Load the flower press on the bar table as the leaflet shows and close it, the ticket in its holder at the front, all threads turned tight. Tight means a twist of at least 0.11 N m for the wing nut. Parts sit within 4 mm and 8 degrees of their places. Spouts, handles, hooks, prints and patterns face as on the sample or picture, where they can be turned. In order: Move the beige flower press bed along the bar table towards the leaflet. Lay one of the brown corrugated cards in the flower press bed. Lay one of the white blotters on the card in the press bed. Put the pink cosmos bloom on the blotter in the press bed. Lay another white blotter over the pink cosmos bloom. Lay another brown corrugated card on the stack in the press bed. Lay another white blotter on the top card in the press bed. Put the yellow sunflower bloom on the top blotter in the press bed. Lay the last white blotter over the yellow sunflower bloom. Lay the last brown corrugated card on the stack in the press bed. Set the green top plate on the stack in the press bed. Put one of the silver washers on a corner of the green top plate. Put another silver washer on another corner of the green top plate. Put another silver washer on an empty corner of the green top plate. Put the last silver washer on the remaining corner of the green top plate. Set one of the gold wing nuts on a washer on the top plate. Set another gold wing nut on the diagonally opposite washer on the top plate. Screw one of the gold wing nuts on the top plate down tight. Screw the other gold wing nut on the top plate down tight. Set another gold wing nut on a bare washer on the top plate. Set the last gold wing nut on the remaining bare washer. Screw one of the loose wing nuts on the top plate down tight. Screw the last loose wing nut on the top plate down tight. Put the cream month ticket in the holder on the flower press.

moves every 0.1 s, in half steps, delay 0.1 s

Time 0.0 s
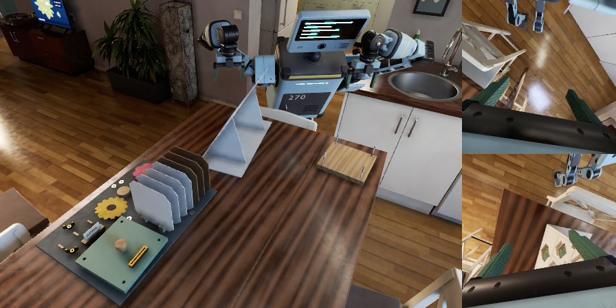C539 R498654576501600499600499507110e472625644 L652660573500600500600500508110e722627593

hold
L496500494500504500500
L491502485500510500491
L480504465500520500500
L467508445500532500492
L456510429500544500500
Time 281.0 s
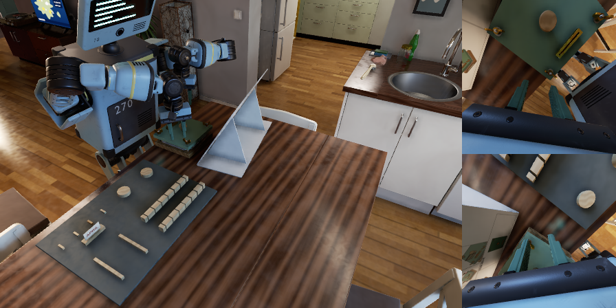C539 R449666480501600499408500462035e382590452 L451664546500600500400500499040e494627605

R443516408499434502500 L551480528503428499500e495486559
R445514409500434500496 L553480529500428500500e492492555
R446518407500434500500 L554484527500426500500e492494553
R446516407500434500500 L554484527500426500496e490492548
R446514407499434502500 L553480529501428498500e489492545
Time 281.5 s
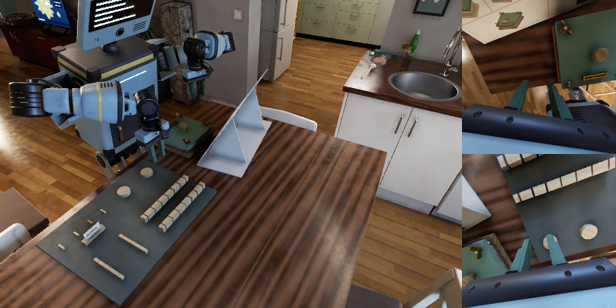C539 R434670454501600500448500415031e362600435 L466659553500600500424500435040e492623621

R445514409497434501496 L553482529503428499496e489494541
R445514409498434499500 L553482529500428500500
R446516407500434500500e432534480 L553482529500428500500
R446518407500434500500e441532486 L554482527501428498500
R446514407500434500495 L554480527501428498500
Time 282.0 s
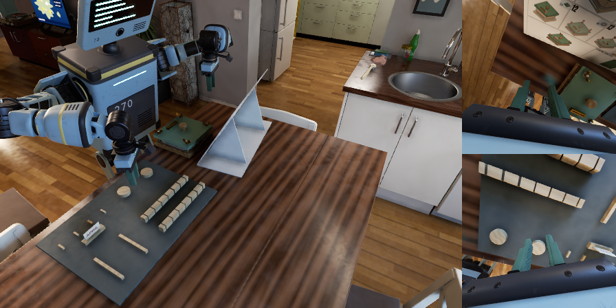C539 R418674429501600500508500400027e343610426 L480654562500600500484500401035e489622633

R446512407500432500500 L551480528500428500500
R446518407499432502500 L551484528502428501496
R445516409498434499500 L554482527503428499500
R447514410498436499497e470518498 L554482527501428498500
R452512419500440500500 L551482528500430500500e491490516
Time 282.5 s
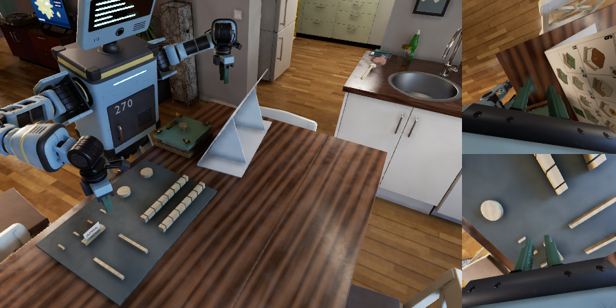C539 R403678403501600500565500424019e329619424 L495649570500600501551501414031e487622639

R461510433500450500500 L544484523500440500500
R474506454500466500500 L530488515501458498500
R485504474499480502500 L518496510501476498500
R494502489 L508498506500490500500
hold
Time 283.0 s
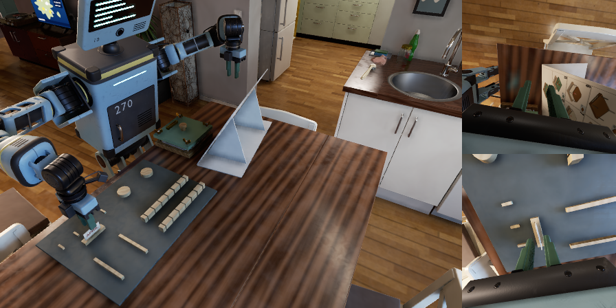C539 R395681389500600500587501450019e326622424 L503646574500600501581500442031e485620642

hold
hold
R501508503
R499516506498500499500
R498528504
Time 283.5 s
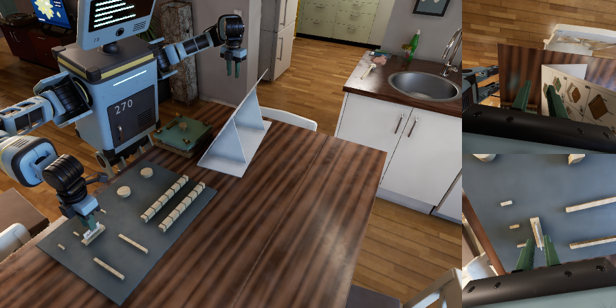C539 R395682390500600500587500450019e326622424 L503645575500600501581501442031e485620642

R499534502
R498530499
R500520500e499516497
R500510500
hold
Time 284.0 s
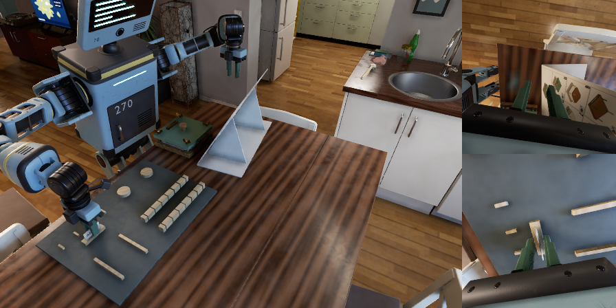C539 R395689390500600499587500450019e325626424 L503646575500600501581501442031e485620642

R500500500
R500500500500500500497
R500500500500500500496
hold
R500500500500500500497
hold
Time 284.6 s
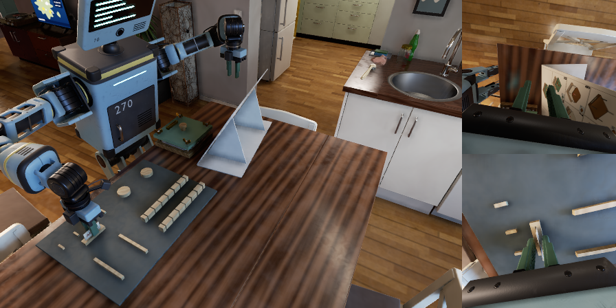C539 R395689390500600499587500450015e325626423 L503646575500600501581501442031e485620642

R500500500500500500497
hold
R500500500500500500497
hold
hold
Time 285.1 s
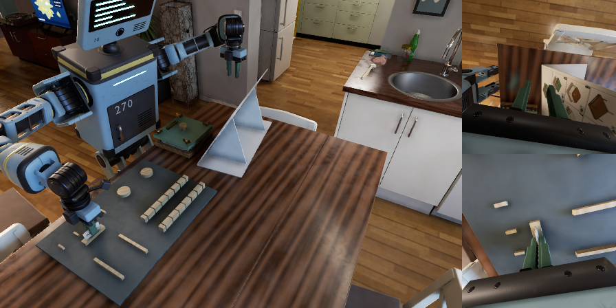C539 R395689390500600499587500450002e325626423 L503646575500600501581501442031e485620642

hold
hold
R500486500
R501468503
R502444505
